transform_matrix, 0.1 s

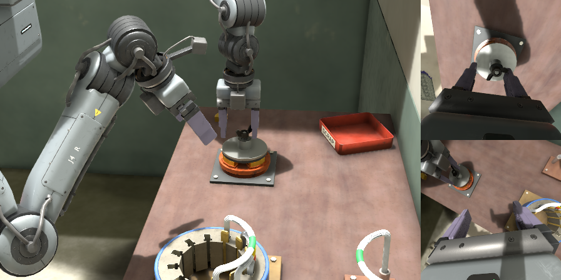R 394 39 247, 39 31 -87, 61 -79 -1, 94. L 451 275 103, 0 0 -100, 100 5 0, 61. Base. Camera 579 -861 740, -15 85 -50, 99 15 -3
right matrix: 0.691 0.609 0.390 0.394 0.523 -0.793 0.311 0.039 0.499 -0.011 -0.867 0.247; gripper: 0.094
left matrix: -0.049 0.999 -0.003 0.451 0.999 0.049 -0.001 0.275 -0.001 -0.003 -1.000 0.103; gripper: 0.061
base: 0.000 0.000 0.000

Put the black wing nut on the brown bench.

right matrix: 0.692 0.609 0.389 0.395 0.524 -0.793 0.310 0.038 0.497 -0.011 -0.867 0.247
left matrix: 0.061 0.998 -0.002 0.462 0.998 -0.061 -0.001 0.278 -0.001 -0.002 -1.000 0.103
